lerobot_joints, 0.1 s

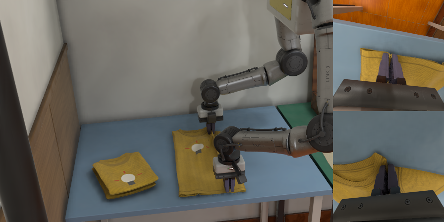R joints -16 -8 3 94 -6 -78 87, 282 -201 15, 0 0 -100, -100 0 0, 4. L joints 0 27 -46 92 19 -74 -46, 290 179 16, 0 1 -100, 100 -1 0, 5. Torso joints 555. Base. Camera 544 1344 907, -5 -89 -45, -99 9 -7
{"right_j1.pos": -15.6, "right_j2.pos": -7.6, "right_j3.pos": 2.9, "right_j4.pos": 93.8, "right_j5.pos": -6.4, "right_j6.pos": -77.8, "right_j7.pos": 86.5, "right_grip.pos": 4, "left_j1.pos": 0.3, "left_j2.pos": 26.6, "left_j3.pos": -46.3, "left_j4.pos": 92.5, "left_j5.pos": 18.7, "left_j6.pos": -73.8, "left_j7.pos": -46.4, "left_grip.pos": 5, "t1.pos": 555.4, "forward.pos": 0.0, "left.pos": 0.0, "turn_left.pos": 0.0}

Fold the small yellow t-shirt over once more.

{"right_j1.pos": -15.5, "right_j2.pos": -7.3, "right_j3.pos": 2.5, "right_j4.pos": 95.5, "right_j5.pos": -6.3, "right_j6.pos": -79.7, "right_j7.pos": 86.8, "right_grip.pos": 0, "left_j1.pos": 0.5, "left_j2.pos": 27.1, "left_j3.pos": -46.0, "left_j4.pos": 94.2, "left_j5.pos": 19.2, "left_j6.pos": -75.3, "left_j7.pos": -46.2, "left_grip.pos": 7, "t1.pos": 554.9, "forward.pos": -0.2, "left.pos": 0.0, "turn_left.pos": 0.0}
